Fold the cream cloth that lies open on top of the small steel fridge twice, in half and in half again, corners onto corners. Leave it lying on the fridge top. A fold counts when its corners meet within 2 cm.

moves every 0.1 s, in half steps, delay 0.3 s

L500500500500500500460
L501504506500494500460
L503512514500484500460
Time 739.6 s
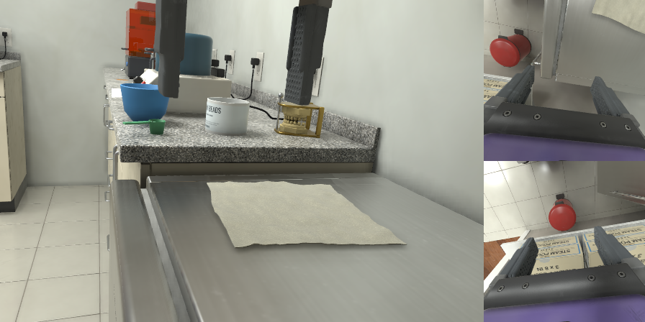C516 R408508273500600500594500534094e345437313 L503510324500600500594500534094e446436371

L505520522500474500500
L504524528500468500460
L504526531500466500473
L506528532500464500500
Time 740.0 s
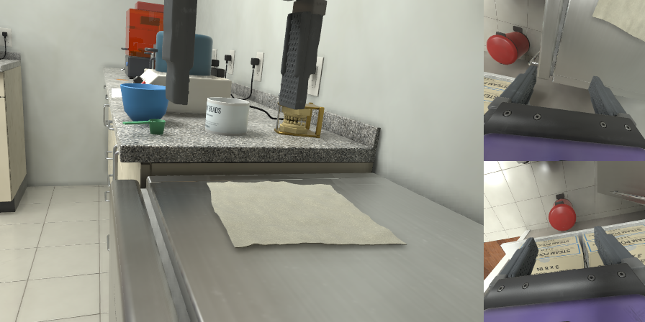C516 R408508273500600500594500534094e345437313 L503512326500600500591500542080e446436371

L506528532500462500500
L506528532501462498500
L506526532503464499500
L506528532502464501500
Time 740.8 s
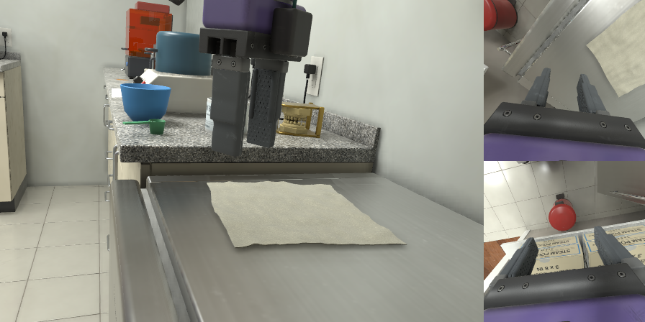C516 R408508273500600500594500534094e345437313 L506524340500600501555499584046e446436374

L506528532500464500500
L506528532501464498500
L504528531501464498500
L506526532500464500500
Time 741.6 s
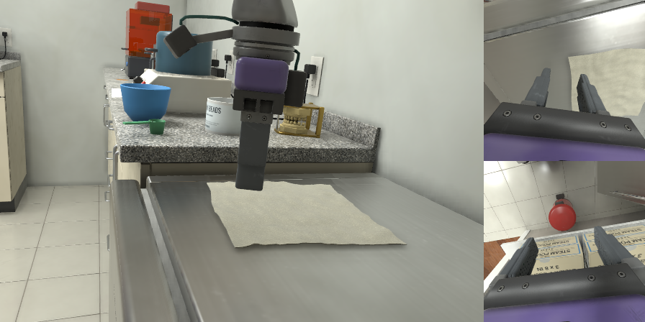C516 R408508273500600500594500534094e345437313 L509537354500600501501499600046e449438375

L502512515500482500500
L500506507
hold
hold
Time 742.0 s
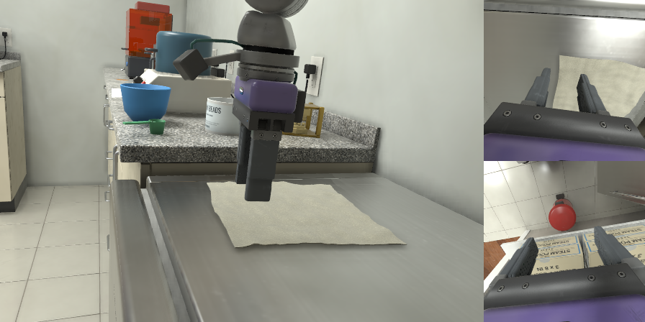C516 R408508273500600500594500534094e345437313 L510542360499600502478498597046e451439375

L500518500
L502538501
L502546501
L501546503
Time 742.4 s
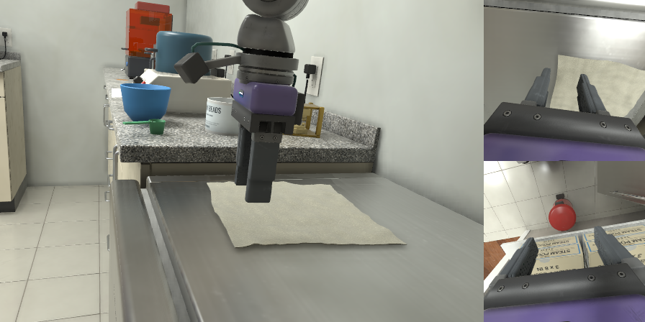C516 R408508273500600500594500534094e345437313 L510544361499600501477499597046e452440374

L499542502
L499534502
L501526503
L502518501
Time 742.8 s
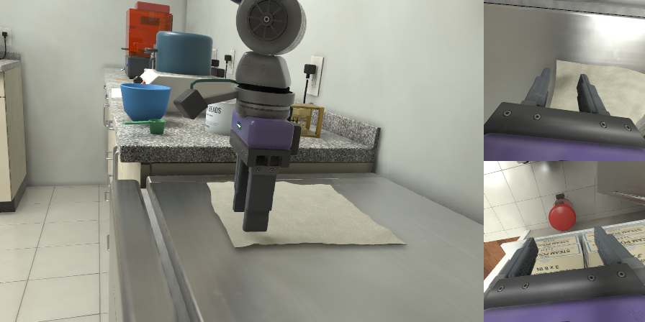C516 R408508273500600500594500534094e345437313 L510553361499600501477498597046e455443372

L500510500
hold
hold
hold
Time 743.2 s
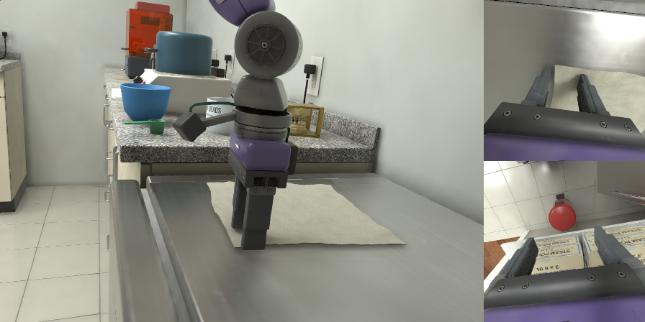C516 R408508273500600500594500534094e345437313 L510558361499600501477498597046e458446371

L500502500
L499504502
L499506502
L500506500
L500506500
hold
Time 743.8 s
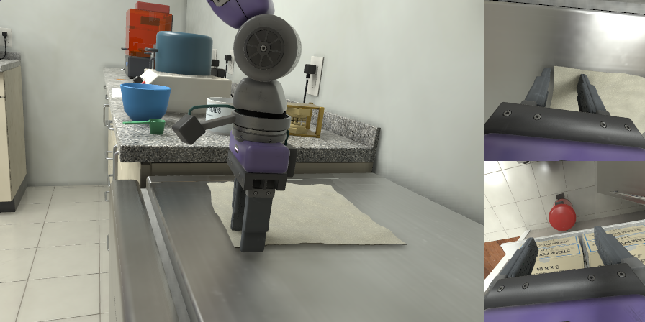C516 R408508273500600500594500534094e345437313 L510559362499600501477499597046e458447371

L500502500
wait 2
L500502500
L500504500
hold
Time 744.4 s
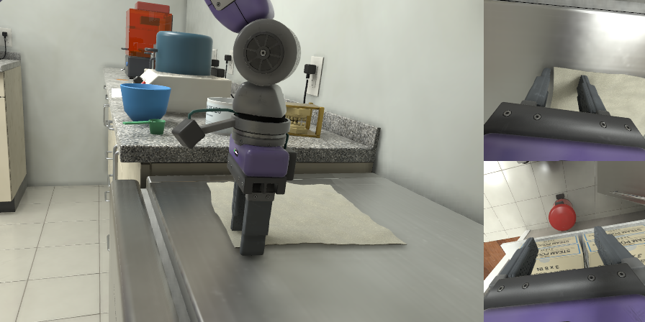C516 R408508273500600500594500534094e345437313 L510560361499600501477498597046e459447371

L500506500
hold
hold
L500506500500500500497
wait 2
L500506500500500500496
L500506500500500500497
hold
L499506497498502499497
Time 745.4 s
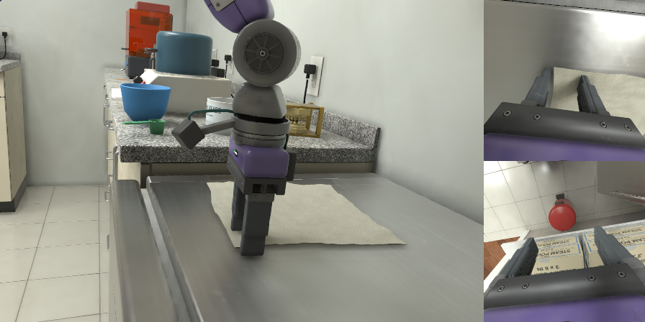C516 R408508273500600500594500534094e345437313 L510560362499600502477498597043e459447371

hold
L499506497497500501497
hold
L501508498500500500497
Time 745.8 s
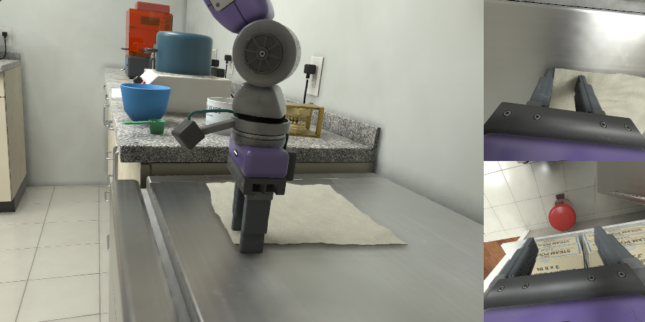C516 R408508273500600500594500534094e345437313 L510560362500600502477498597037e459447370

hold
L499508497499500502497
hold
L499508497498500499497
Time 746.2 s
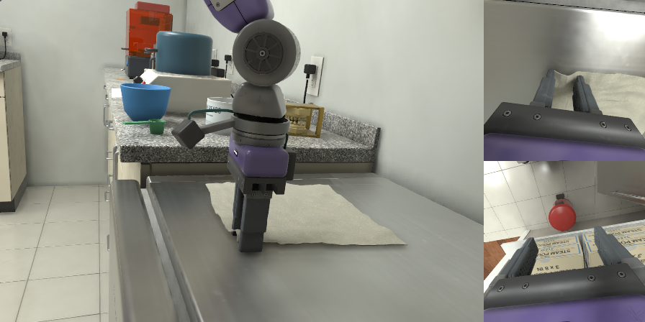C516 R408508273500600500594500534094e345437313 L510560362500600502477498597031e459447370

hold
L499506497498500499497
hold
L499508497499500502497
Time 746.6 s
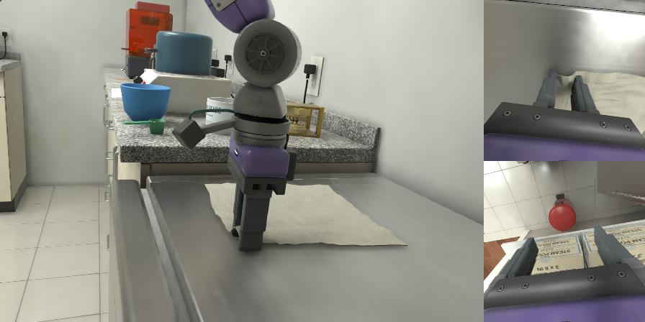C516 R408508273500600500594500534094e345437313 L510560362500600502477498597026e459447370

hold
L499508497499500502497
hold
L499508497498500499497
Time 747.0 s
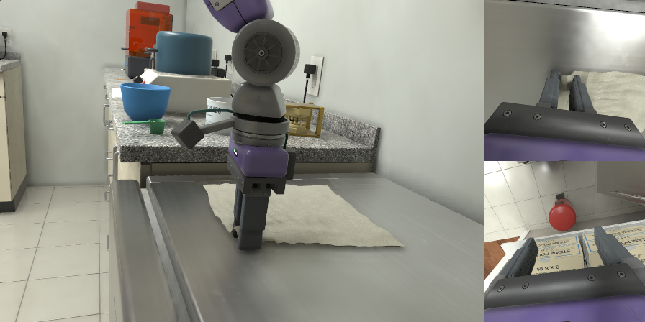C516 R408508273500600500594500534094e345437313 L510560362500600502477498597021e459447370

hold
L499508497500500500497
hold
L499508497499502502497
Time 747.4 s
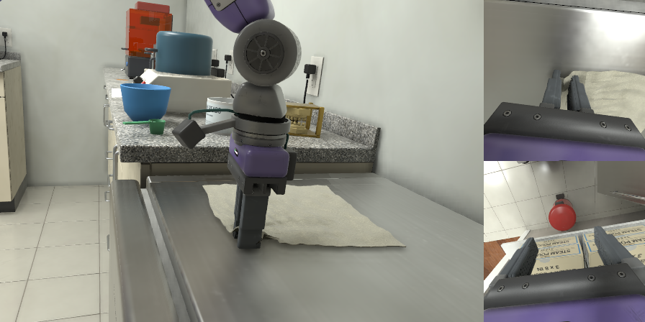C516 R408508273500600500594500534094e345437313 L510560362500600502477498597016e459447371

hold
L499508497498500499497
hold
L499508497499500502497
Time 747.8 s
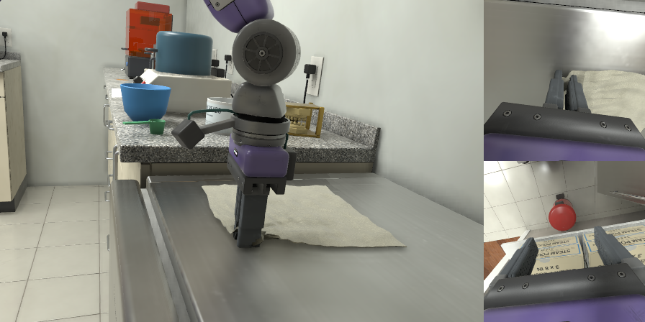C516 R408508273500600500594500534094e345437313 L510560362499600502477498597010e459447371

hold
hold
L498508499500500500500
hold
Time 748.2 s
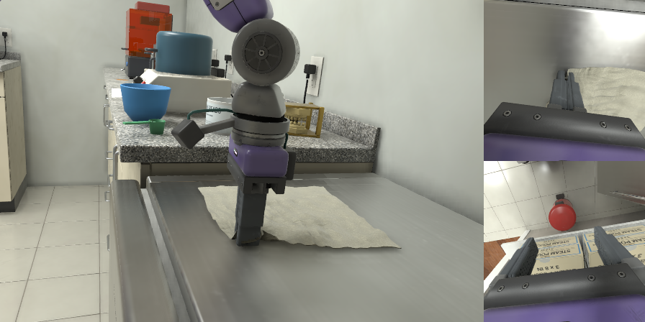C516 R408508273500600500594500534094e345437313 L510559362500600502477498597002e459447371

L498508499500500500508
hold
hold
hold
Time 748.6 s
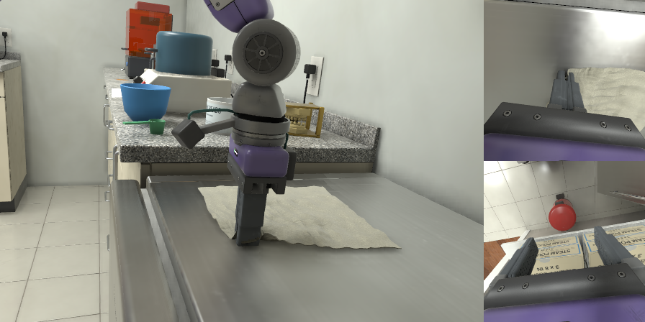C516 R408508273500600500594500534094e345437313 L510559362500600502477498597002e459447371

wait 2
L504492505491510499500
L509474513484518499500
L512458522480524497500
L513454525479530496500
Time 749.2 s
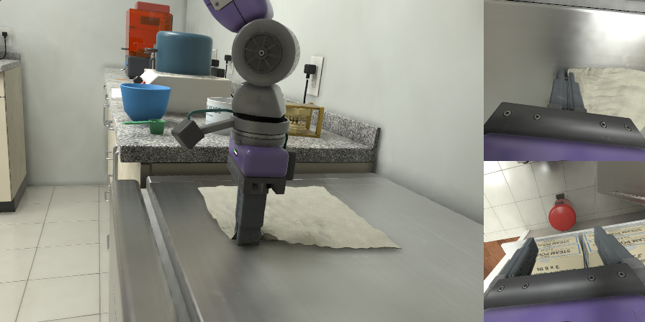C516 R408508273500600500594500534094e345437313 L510559362500600502477498597003e459447371

L515460526479532499500
L515468528480532502500
L514476530483534501500
L513484532486534500500
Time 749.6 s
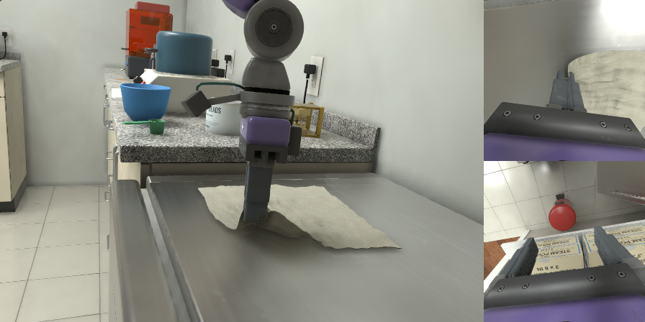C516 R408508273500600500594500534094e345437313 L513551366501599486498514599003e456443382

L511492531489534503500
L510496532489536503500
L511500535490536505500
L512504541490534505500
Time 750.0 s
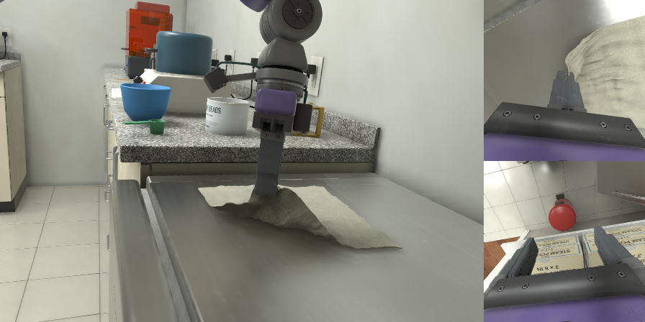C516 R408508273500600500594500534094e345437313 L515546372495597476519525595003e458445387

L514508549491526504500
L515512559491512504500
L512512564490494505500
L506512565492478505500
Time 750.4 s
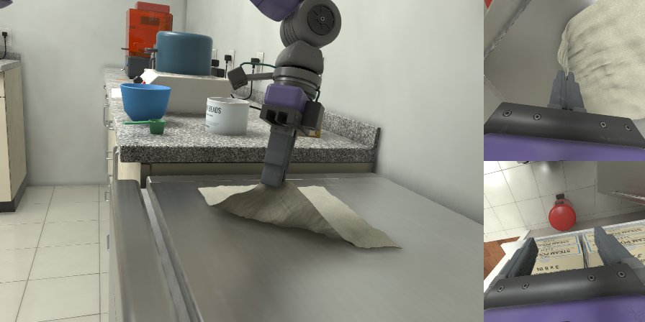C516 R408508273500600500594500534094e345437313 L518546380484594471543533584003e463452391

L497510562494468501500
L487508558497464501500
L482504552497464501500
L478502543500464500500
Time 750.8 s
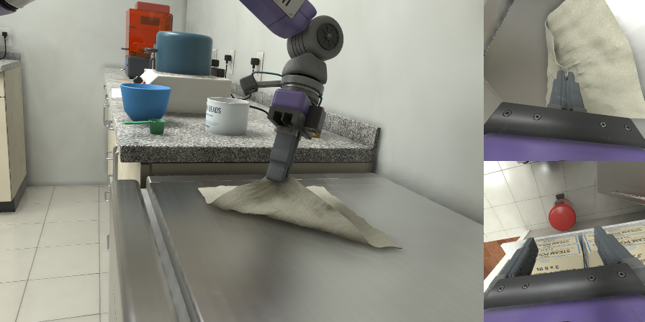C516 R408508273500600500594500534094e345437313 L521548394482591464540541582003e467459398

L473498532500462500500
L467498522500462500500
L460498511500464500500
L456498499502464501500
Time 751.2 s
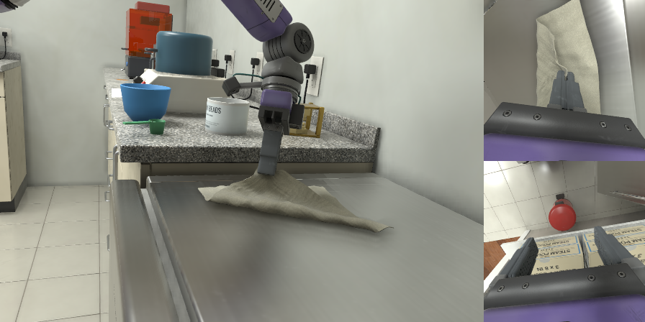C516 R408508273500600500594500534094e345437313 L517550405493591458516542589003e464456403

L456500487502468501500
L461500480500476500500
L477500488499488502500
L493500496499496502500
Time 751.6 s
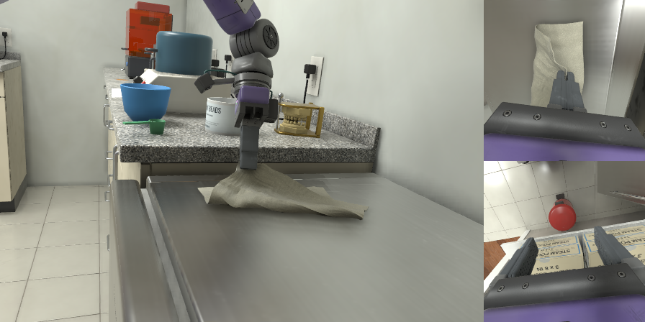C516 R408508273500600500594500534094e345437313 L507549408506591459487542590003e455445403

hold
hold
hold
L488506497500494500500
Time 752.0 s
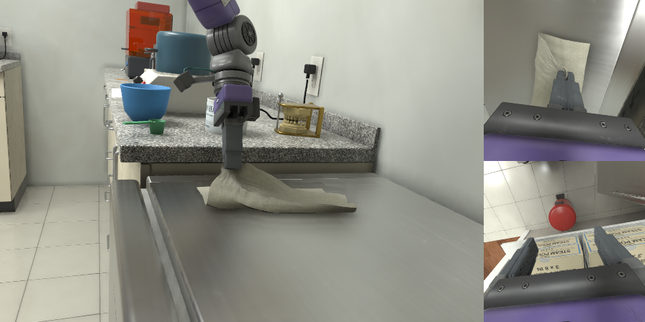C516 R408508273500600500594500534094e345437313 L503549406510591459479542588003e452443402

L475510494500486500500
L469512490500486500500
L468516487500488500500
L478520479
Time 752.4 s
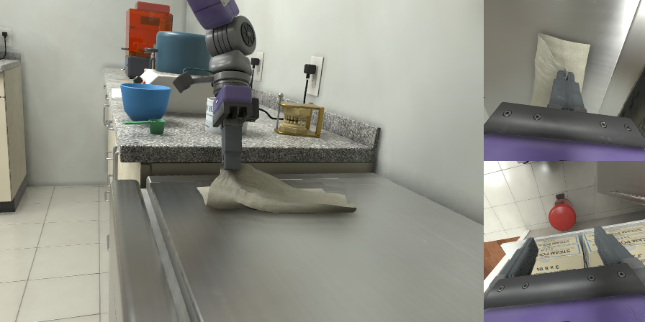C516 R408508273500600500594500534094e345437313 L502550405510591459477542588003e452443402

L488520474
L497516475500504500500
L504512482500508500500
L505506489500506500500
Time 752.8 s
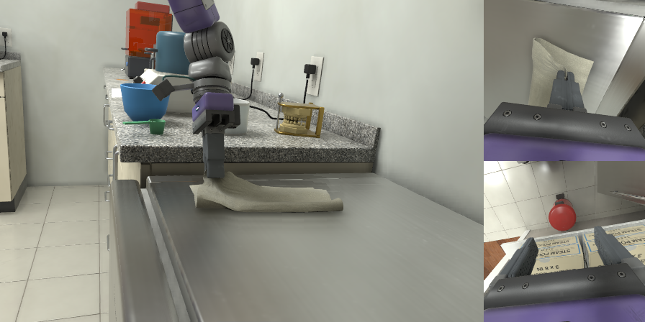C516 R408508273500600500594500534094e345437313 L496553402514591460469542585003e450440401

hold
hold
hold
L495502504502500501500
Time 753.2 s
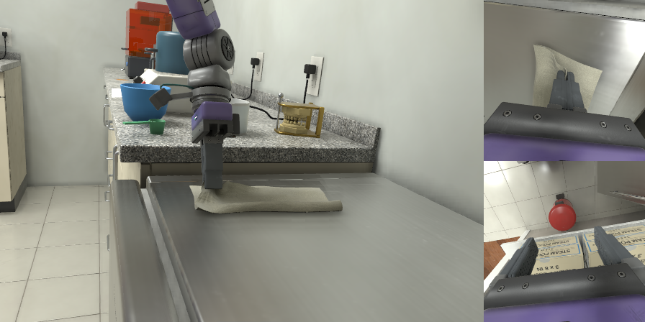C516 R408508273500600500594500534094e345437313 L496556398512591460473542587003e451441400

L489500507503500502500
L487500506504500500500
L490500505504500500500
L493498503
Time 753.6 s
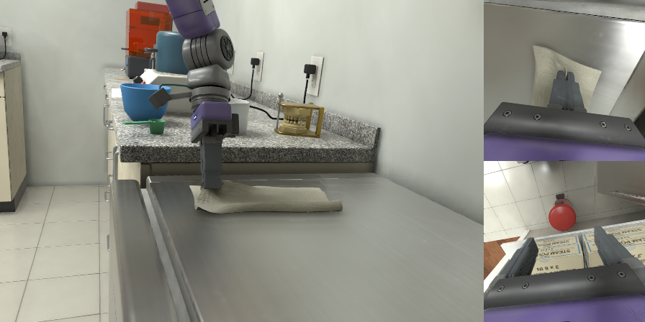C516 R408508273500600500594500534094e345437313 L495556398512591460473541587003e451441400

hold
L499500502
hold
hold
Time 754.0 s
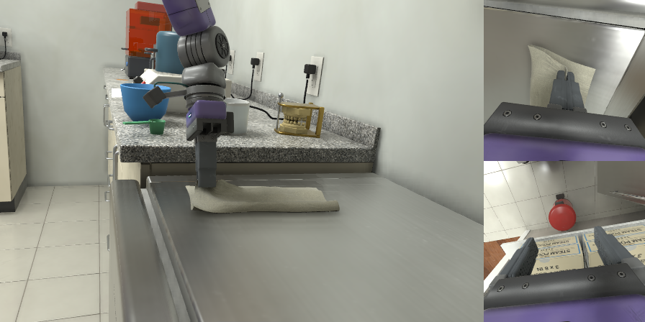C516 R408508273500600500594500534094e345437313 L493556399512592463473539588003e449440400

L500500500500500500531
hold
hold
hold
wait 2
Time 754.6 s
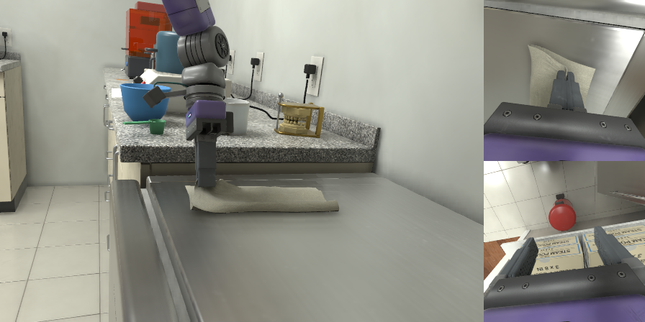C516 R408508273500600500594500534094e345437313 L493556399512592463473539588003e449440400

hold
hold
L501500503502500501500
L497496512511500505500
L493494522521500508500
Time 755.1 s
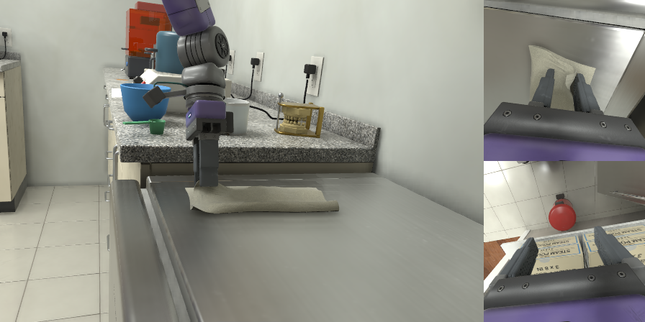C516 R408508273500600500594500534094e345437313 L493556399512592463473539588034e449440400

L490494527527500510500
L487498532530500509500
L486508534530500509500
L487516532528500508500
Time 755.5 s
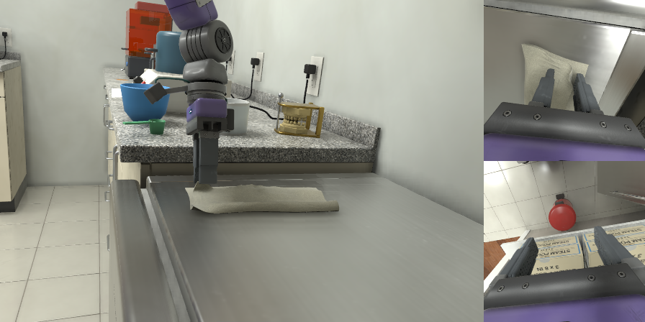C516 R408508273500600500594500534094e345437313 L492555403508596473471528591034e448439398

L487518528524500508500
L489516521517500506500
L494510510
L498500503
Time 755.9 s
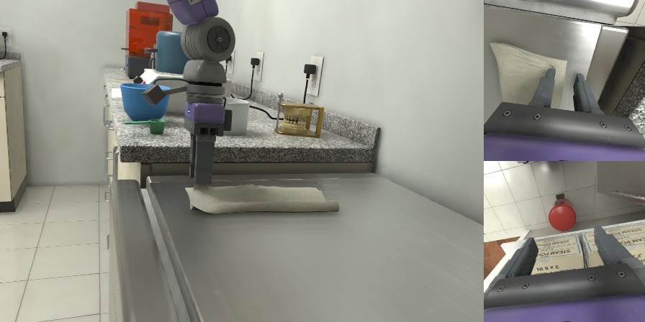C516 R408508273500600500594500534094e345437313 L489557410502600494470506595034e448438395

L500476500502502501500
L502454501500508500500
L504452500500520500500
L509460501500530500500
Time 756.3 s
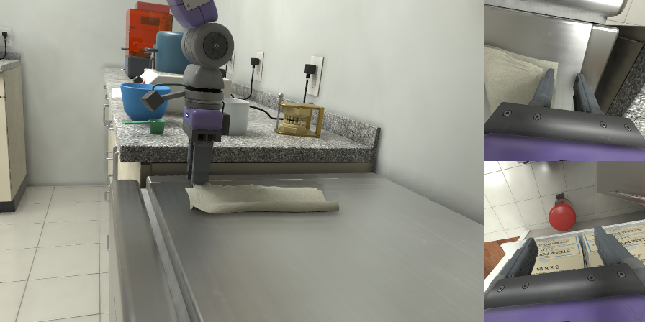C516 R408508273500600500594500534094e345437313 L488558412499600500470500595034e449438394

L518466502500536500500
L524468503499538502500
L530476505497538501500
L535484505498536499500
